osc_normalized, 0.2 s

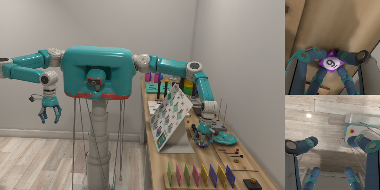R 410 -196 127, 0 0 -100, -78 62 0, 67, tips 0 -40 123, 41 0 123, 0 40 123, -40 0 123. L 397 603 16, -3 -6 -100, 94 -33 -1, 28, tips 0 19 123, 22 0 123, 0 -22 123, -20 0 123. Base. Camera 1690 203 665, -96 5 -29, 3 100 6

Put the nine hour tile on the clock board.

[0.000, 0.000, 0.000, 0.000, 0.000, 0.000, -0.06, 0.000, 0.000, 0.000, 0.000, 0.000, 0.000, 0.000, 0.000, 0.000, 0.000, 0.000, 0.000, 0.004, -0.002, 0.079, 0.000, 0.000, 0.000, 0.80, 0.000, -0.006, -0.002, -0.008, 0.000, -0.003, 0.000, 0.006, -0.002, 0.006, 0.000, -0.005, 0.000, 0.000, 0.000]
